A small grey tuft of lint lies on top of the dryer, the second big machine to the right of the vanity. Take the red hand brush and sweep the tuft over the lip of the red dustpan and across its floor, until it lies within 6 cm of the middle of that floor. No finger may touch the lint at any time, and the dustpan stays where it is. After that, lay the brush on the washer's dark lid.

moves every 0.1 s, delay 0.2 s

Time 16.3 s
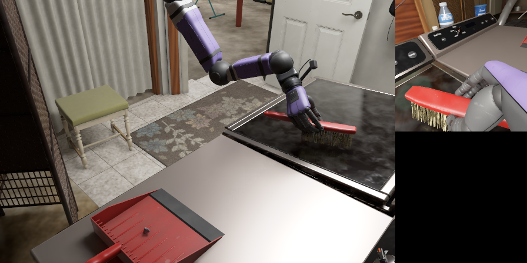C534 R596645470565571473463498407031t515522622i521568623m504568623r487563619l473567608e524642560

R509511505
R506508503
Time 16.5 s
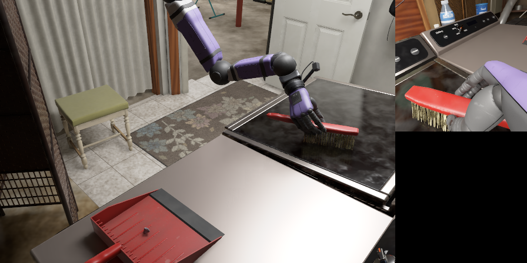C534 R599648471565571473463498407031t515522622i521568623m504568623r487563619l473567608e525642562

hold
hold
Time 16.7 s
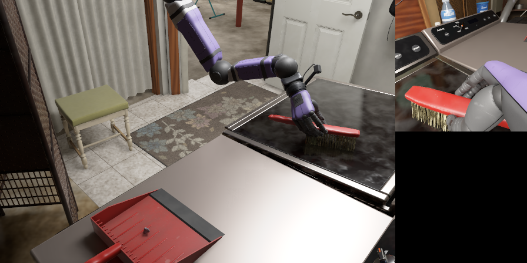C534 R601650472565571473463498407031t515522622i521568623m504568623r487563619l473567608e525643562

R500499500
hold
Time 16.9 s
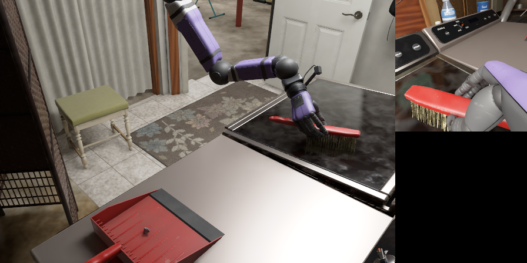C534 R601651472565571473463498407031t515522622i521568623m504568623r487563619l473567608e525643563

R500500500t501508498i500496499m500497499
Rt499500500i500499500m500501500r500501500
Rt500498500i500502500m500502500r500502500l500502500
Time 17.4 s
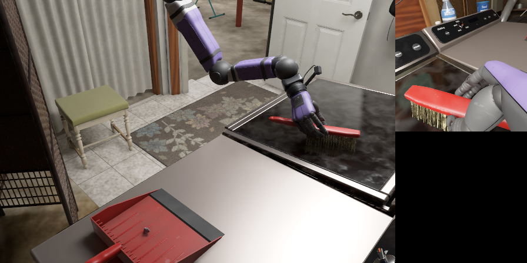C534 R601651472565571473463498407034t515520622i521569623m504569623r487563619l473567608e525643563

Rt500493500i500510500m500509500r500511500l500509499
Rt500493500i500510500m500510500r500512500l500511499
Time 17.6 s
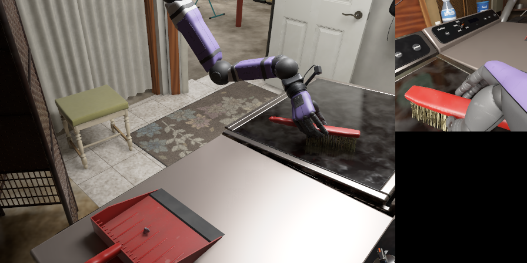C534 R601651472566571473463498407037t515519622i521571623m504571623r487565619l473569608e525643563

Rt500496500r500512500
Rr500508500
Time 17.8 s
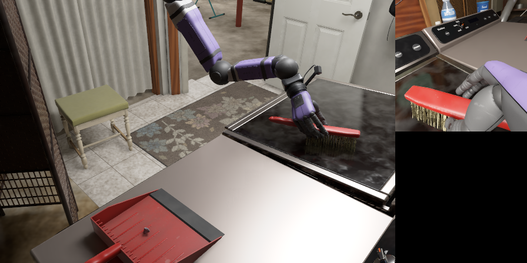C534 R601651472565571473463498407045t515515622i521576623m504576623r487571620l473574607e525643563

Rt500501500l500504499
R499497500499500499500t500492500i500509500m500509500r500511500l500509497
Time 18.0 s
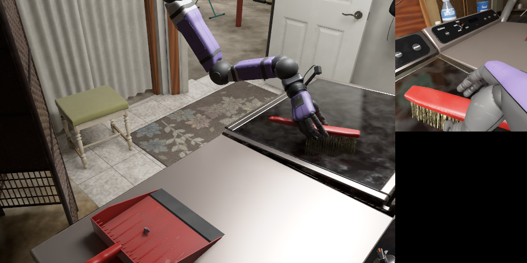C534 R601651472565571473463498407053t515513622i521581623m504581623r487578619l473580607e525643563

R499491501499500498500t500483500i500517498m500517500r501515500l499516494
R497481502498500495500t500478500i500521496m500522500r500523500l499518492
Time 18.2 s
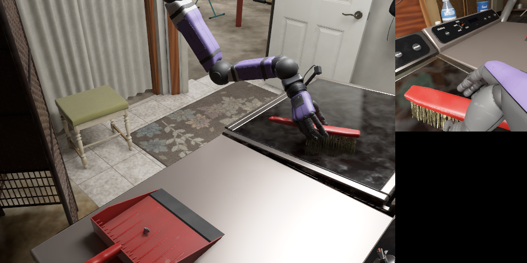C534 R601651472566571473463498407053t515513622i521581623m504581623r487581620l473582606e525643563

R496468504497500492500l500511495
R494461505497500491500l500505498
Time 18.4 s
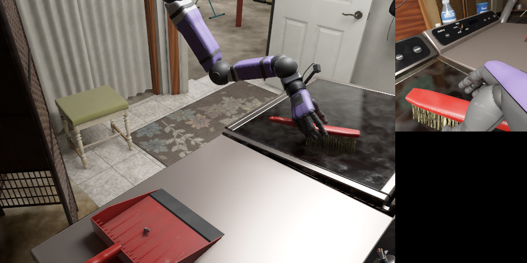C534 R601648473567569472463498407075t515502623i521592622m504593623r488592620l472592603e524643563

R496458505496499491500r500502499
R496465504497499492500
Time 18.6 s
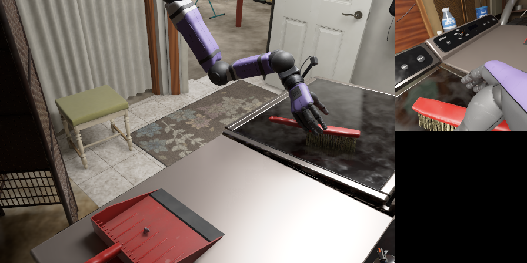C534 R600640474571563470463498407093t515492623i521602619m504603623r487605620l472600599e524644563

R497476503498500494500l500501499
R498486501
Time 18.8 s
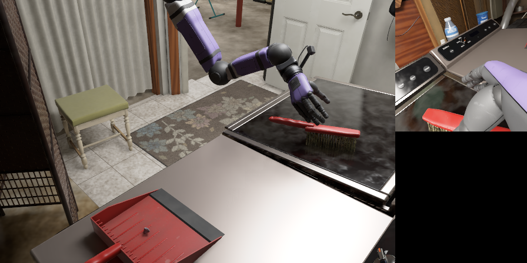C534 R599631475576558469464498407093t515490622i521603619m504604623r487605620l472600599e524644563

R499495500499500499500
R500499500
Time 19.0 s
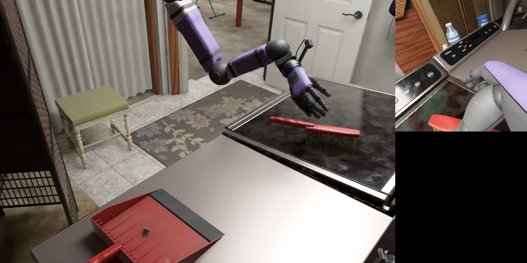C534 R598626475578555468463498407093t515490622i521603619m504605623r487605619l472601599e524643563

hold
hold
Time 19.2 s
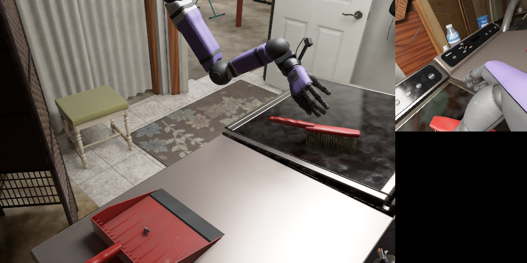C534 R598626475578554468464498407093t515490622i521603619m504605623r487605619l472601599e524643563

hold
hold
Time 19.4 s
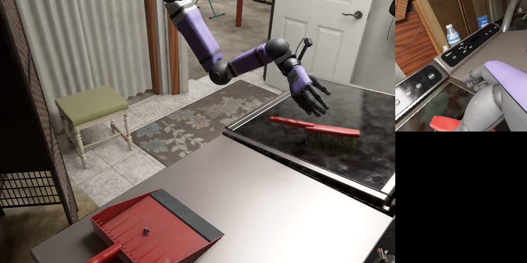C534 R598626475578554468464498407093t515490622i521603619m504605623r487605619l472601599e524643563

hold
hold
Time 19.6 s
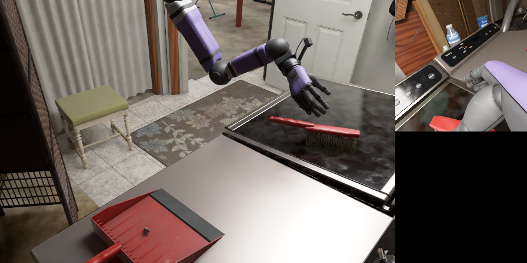C534 R598626475578554468464498407093t515490622i521603619m504605623r487605619l472601599e524643563

hold
hold
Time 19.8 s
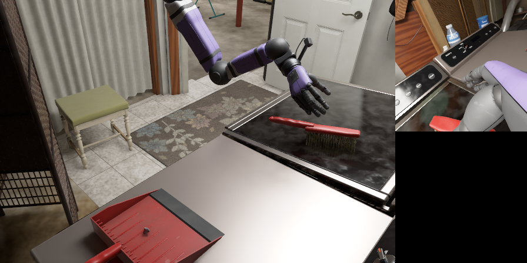C534 R598626475578554468464498407093t515490622i521603619m504605623r487605619l472601599e524643563

hold
hold
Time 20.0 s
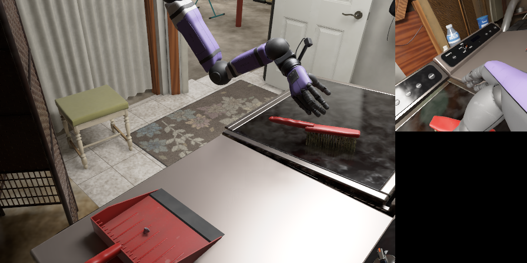C534 R598626475578554468464498407093t515490622i521603619m504605623r487605619l472601599e524643563

done
